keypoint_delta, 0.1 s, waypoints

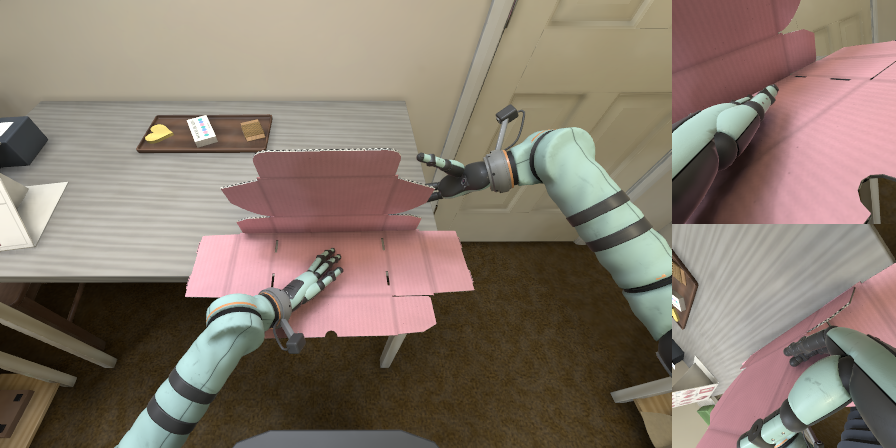R 122 355 372, -99 -16 -2, -17 97 16, 81, tips 13 -10 103, 18 89 104, 4 86 105. L -15 562 253, 53 85 4, -27 22 -94, 27, tips 47 -87 62, 22 -121 81, 5 -133 78. Base. Head 0 43. Camera 1334, 0 79 61, 100 0 0

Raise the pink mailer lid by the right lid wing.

R491526467502499494500498501t500500500i500500500m498501500 L498505502503497508495505482t498499500i501501501m487514515 B500500500 E499503
